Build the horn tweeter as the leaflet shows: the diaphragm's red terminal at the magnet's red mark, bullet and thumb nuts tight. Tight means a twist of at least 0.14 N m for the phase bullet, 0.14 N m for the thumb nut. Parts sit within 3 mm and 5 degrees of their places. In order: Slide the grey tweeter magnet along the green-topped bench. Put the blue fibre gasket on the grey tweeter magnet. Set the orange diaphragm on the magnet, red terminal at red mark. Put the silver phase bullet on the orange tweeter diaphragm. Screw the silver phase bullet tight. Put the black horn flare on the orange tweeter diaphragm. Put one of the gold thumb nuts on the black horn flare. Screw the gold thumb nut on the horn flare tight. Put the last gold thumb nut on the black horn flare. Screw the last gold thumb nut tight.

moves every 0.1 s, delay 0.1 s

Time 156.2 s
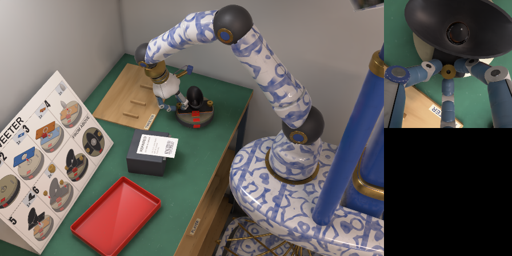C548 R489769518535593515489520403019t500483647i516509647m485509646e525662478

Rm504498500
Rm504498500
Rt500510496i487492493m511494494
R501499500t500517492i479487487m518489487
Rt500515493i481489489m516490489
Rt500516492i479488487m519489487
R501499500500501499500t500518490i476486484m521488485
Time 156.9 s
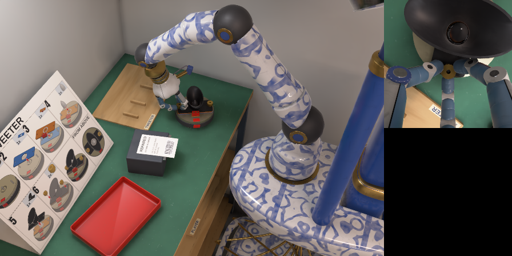C548 R489769518535593515489520403014t500484646i514509646m488507645e525661478

R501499500500503499500t500521488i473484481m524487482
R500499500500511500500t500523486i471482478m527485480
R500499501500520500500t500526484i469481475m528484477
R500499502500527500500
R501498502500530500500i472479476m526483479
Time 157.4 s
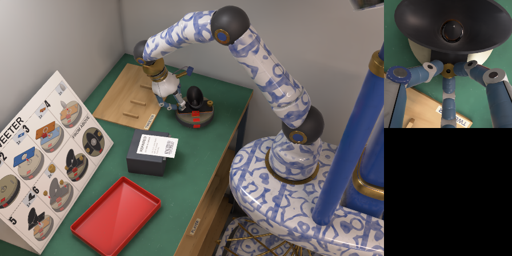C548 R489769518537593506465520408012t500485646i511510646m491508644e523664480

R501498502500531500500i472479476m524482480
R501498501500528500500
R501498500500517500500i470481475m521480481
R501498500500507500500e498502498
Ri468483474m518478482
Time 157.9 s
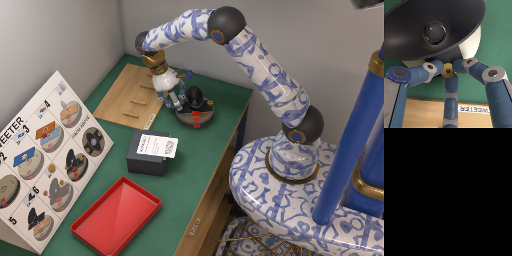C548 R489769519536593492434520428012t500485646i514507646m494509643e522666483

hold
Rt500520489i475486482m516486488
Rt500507497i491495496m505494497
Rt500499500i501500500m500501500
Rt500499500i501500500m499500500
Rt500498499i501500499m499500499
Rt500498499i501501499m499500499
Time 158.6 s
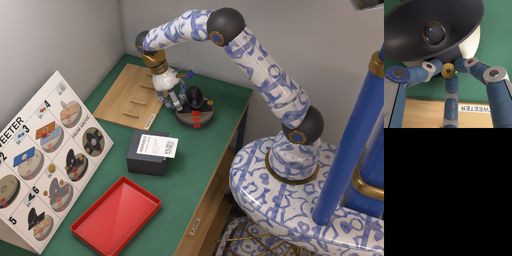C548 R489769519536593492434520428018t500482646i516508647m491511644e521666483

Rt500497499i503501499m498500499
Rt500498500i502501500
R500500500500498500500
R500500499500487500500
R500500498500475500500t500501500
R500499498500468500500
